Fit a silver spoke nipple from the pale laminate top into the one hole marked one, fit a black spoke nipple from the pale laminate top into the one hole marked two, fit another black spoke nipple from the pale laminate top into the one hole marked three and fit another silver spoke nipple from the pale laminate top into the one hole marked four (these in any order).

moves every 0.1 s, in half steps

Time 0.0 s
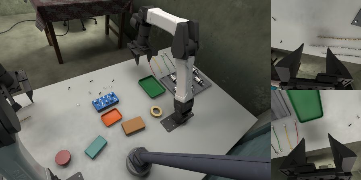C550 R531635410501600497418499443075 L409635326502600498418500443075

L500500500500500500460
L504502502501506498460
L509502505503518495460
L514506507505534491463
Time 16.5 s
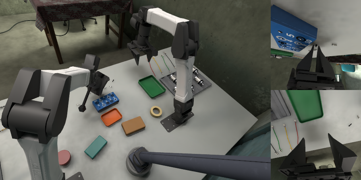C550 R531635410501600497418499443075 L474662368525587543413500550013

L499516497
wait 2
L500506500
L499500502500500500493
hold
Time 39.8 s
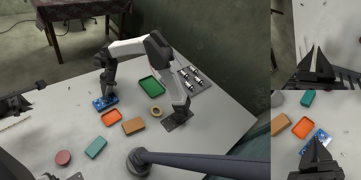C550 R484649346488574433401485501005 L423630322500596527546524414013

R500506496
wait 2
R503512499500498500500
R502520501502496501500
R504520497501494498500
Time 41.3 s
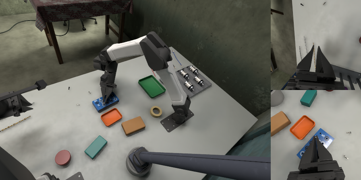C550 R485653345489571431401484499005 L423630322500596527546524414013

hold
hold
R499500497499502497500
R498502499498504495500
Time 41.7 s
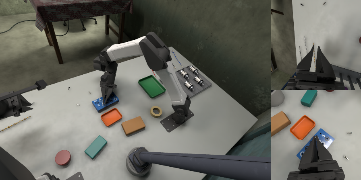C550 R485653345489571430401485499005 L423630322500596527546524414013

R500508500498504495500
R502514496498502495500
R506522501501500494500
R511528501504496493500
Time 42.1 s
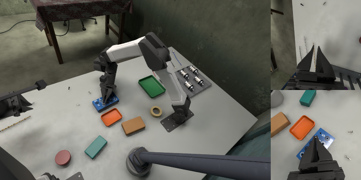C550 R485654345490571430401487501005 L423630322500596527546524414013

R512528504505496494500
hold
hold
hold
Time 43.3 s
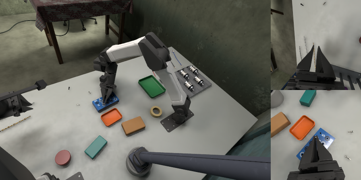C550 R485654345490571430401487501005 L423630322500596527546524414013

R502504501501500498510
R503504499501500498508
R503506504501500498500
hold
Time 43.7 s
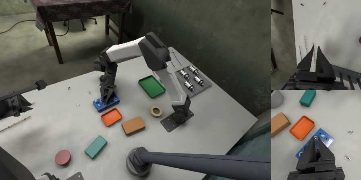C550 R485654345490570430401487502013 L423630322500596527546524414013

R503504499
hold
hold
hold
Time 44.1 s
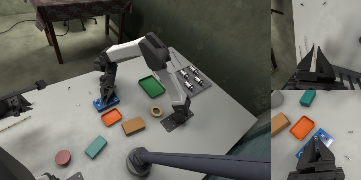C550 R485654345490570430401487502013 L423630322500596527546524414013

hold
hold
hold
hold
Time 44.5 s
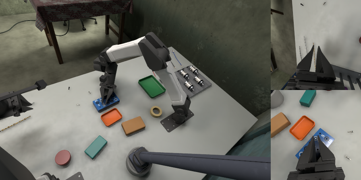C550 R485654345490570430401487502013 L423630322500596527546524414013

hold
hold
R503500499509494505500
R501496498520488513500
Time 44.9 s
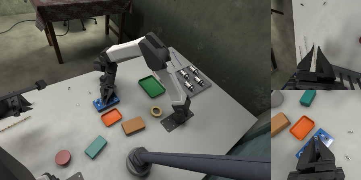C550 R485654345490571430401487501013 L423630322500596527546524414013

R495490504534482525500
R487484511546476533500
R478482520556472539500
R470484527561472539500
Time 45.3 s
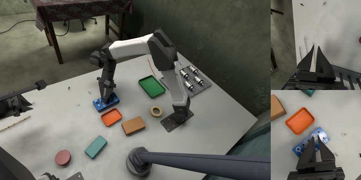C550 R482652347483586452407470479013 L423630322500596527546524414013

R463486532563474535500
R454486539566476534500
R450486544569478532500
R449488545570480530500
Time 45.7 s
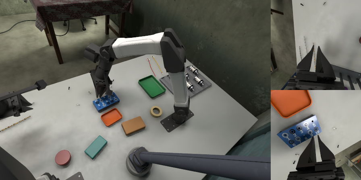C550 R474650354468594489420467450013 L423630322500596527546524414013

R445492545572482527500
R445498544572486522500
R454514537567490515500
R467526528556492505500
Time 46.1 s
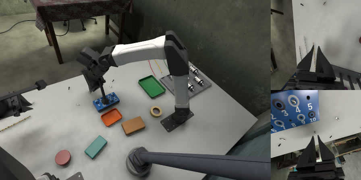C550 R465650362456586525429483432013 L423630322500596527546524414013

R479528518538494500500
R490524511522498498500
R498520504
R502516501
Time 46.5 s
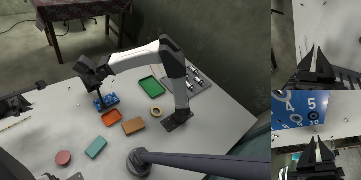C550 R462654366454578543431499428013 L423630322500596527546524414013

hold
hold
hold
R501514498499498497500
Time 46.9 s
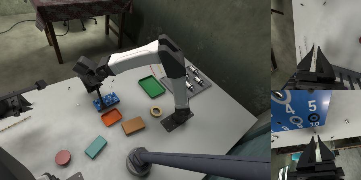C550 R462655366455578543430500428013 L423630322500596527546524414013

R499518497
R501520494498498495500
R503518499500498496500
R500514496
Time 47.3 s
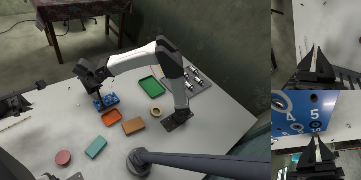C550 R462658366456579543431501428013 L423630322500596527546524414013

R499510497499498497500
hold
hold
R500504500500500500500
R502500501500500500494
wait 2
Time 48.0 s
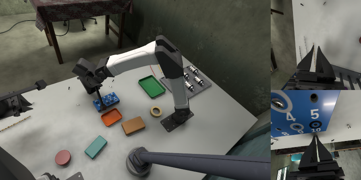C550 R462658366456579543431501428005 L423630322500596527546524414013

R500502496500500500497
R501498498
R497482501500500504500
R494466499501500507500
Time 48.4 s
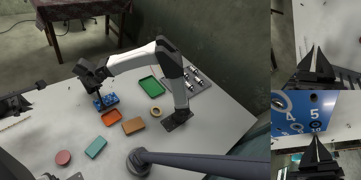C550 R462657366456579543431501428005 L423630322500596527546524414013

R491460495500498509500
R493466501501500507500
R495476497
hold
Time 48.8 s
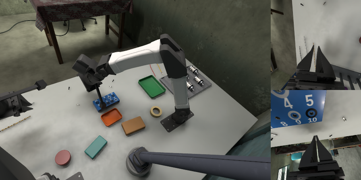C550 R461652366453577543431498428005 L423630322500596527546524414013

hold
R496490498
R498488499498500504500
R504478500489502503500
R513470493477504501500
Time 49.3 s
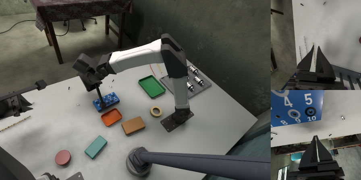C550 R461651366453578541431496428005 L423630322500596527546524414013

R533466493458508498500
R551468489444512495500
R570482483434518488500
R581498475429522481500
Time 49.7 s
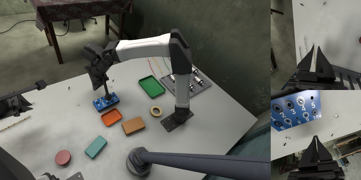C550 R471647363459590515425476439005 L423630322500596527546524414013

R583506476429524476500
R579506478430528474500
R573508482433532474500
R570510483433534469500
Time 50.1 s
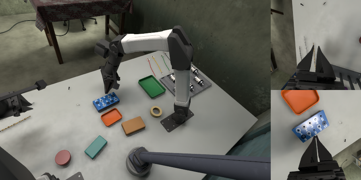C550 R486648359472593477412466468005 L423630322500596527546524414013

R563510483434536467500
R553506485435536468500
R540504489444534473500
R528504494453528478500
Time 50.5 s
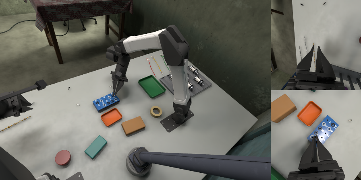C550 R496649356480581444403478503005 L423630322500596527546524414013

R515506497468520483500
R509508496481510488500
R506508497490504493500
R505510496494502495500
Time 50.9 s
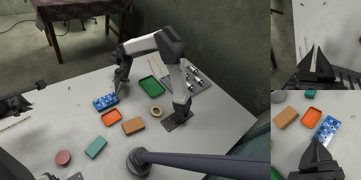C550 R498650356481573435402486514005 L423630322500596527546524414013

R504508497496502495500
hold
hold
R501508498497498501500
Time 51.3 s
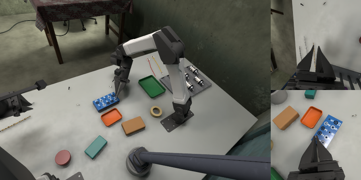C550 R498651356481573434402488514005 L423630322500596527546524414013

R501514498496496503500
R503518499497498501500
R504518497497498496500
R507522504501498494500
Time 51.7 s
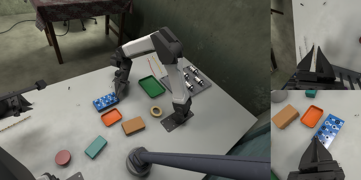C550 R499654355483572432401488512005 L423630322500596527546524414013

R511528506505498491500
R512530504506496492500
hold
hold
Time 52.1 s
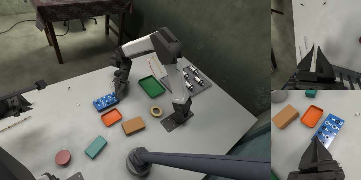C550 R499654355484572433401489512005 L423630322500596527546524414013

hold
hold
hold
hold
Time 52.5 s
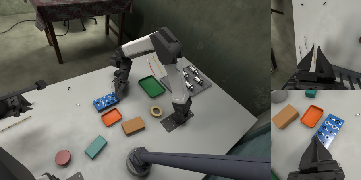C550 R499654355483572433401489512005 L423630322500596527546524414013

hold
hold
hold
hold
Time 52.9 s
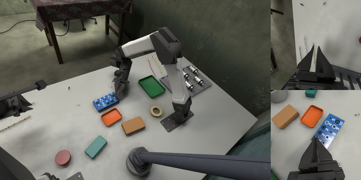C550 R499654355483572433401489512005 L423630322500596527546524414013

hold
hold
hold
hold
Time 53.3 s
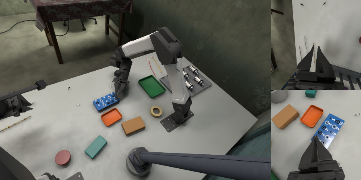C550 R499654355483572433401489512005 L423630322500596527546524414013

hold
hold
hold
hold
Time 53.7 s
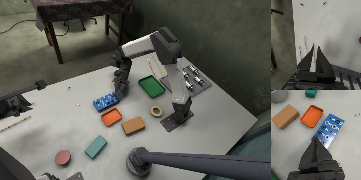C550 R499654355483572433401489512005 L423630322500596527546524414013

hold
hold
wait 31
R505510503505500496500
R502494501503502499500
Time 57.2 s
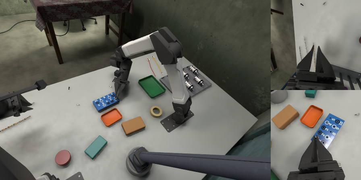C550 R499653355483572432401489513005 L423630322500596527546524414013

R500498500504502497500
R501504498502500496500
R502510501500502496500
R504514497500500496500
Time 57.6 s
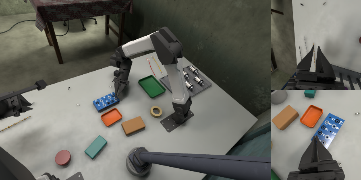C550 R498654355483572433401490514005 L423630322500596527546524414013

R507522499501498494500
R513530505504496493500
R512528502505496494500
hold
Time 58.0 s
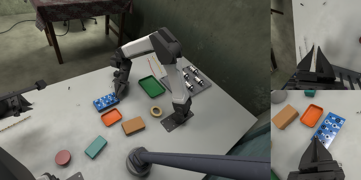C550 R499655355484572433401491514005 L423630322500596527546524414013

hold
hold
R511522501505496494500
hold
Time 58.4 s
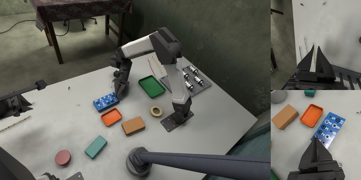C550 R499655355484572433401491514005 L423630322500596527546524414013

hold
hold
hold
hold
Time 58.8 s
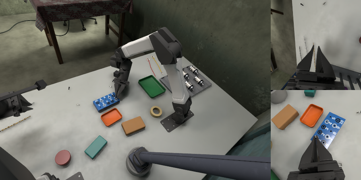C550 R499655355484572433401491514005 L423630322500596527546524414013

hold
hold
R506510501504498497500
R501500498500500500510
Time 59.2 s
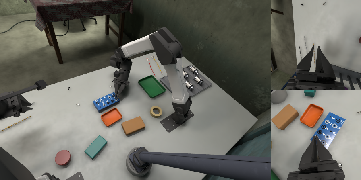C550 R499655355484572433401491514005 L423630322500596527546524414013

R500500496500500500508
hold
hold
hold
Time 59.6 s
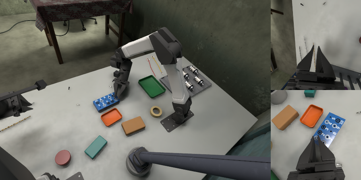C550 R499655355484572432401491514013 L423630322500596527546524414013

hold
hold
hold
hold
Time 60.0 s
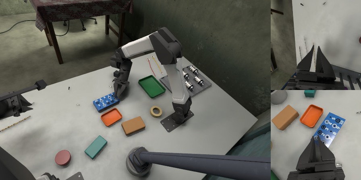C550 R499655355484572432401491514013 L423630322500596527546524414013

hold
R502488501
R504474500504500500532
R516454499508500497500
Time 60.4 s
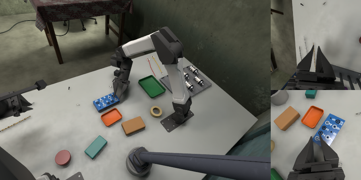C550 R499652355484573433401492515035 L423630322500596527546524414013

R533438502514502494500
R553430494524502492500
R565434493531502493500
R557448494528502494500
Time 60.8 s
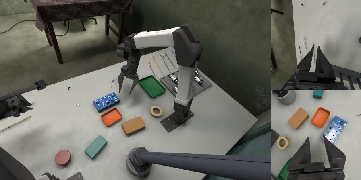C550 R509638354486583446401493514045 L423630322500596527546524414013

R540468496520502497500
R523486499
hold
hold
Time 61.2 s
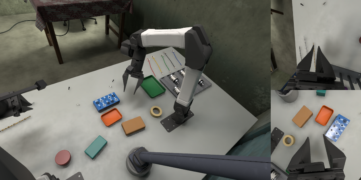C550 R513636353487586451401493514045 L423630322500596527546524414013

hold
hold
hold
hold
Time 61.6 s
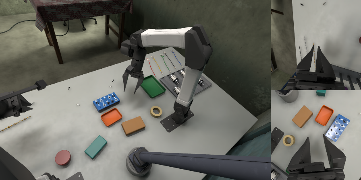C550 R513636353487586451401493514045 L423630322500596527546524414013

hold
hold
hold
hold
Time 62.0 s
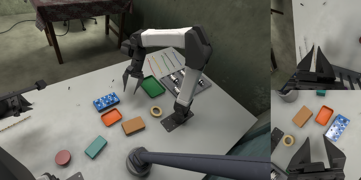C550 R513636353487586451401493514045 L423630322500596527546524414013

done
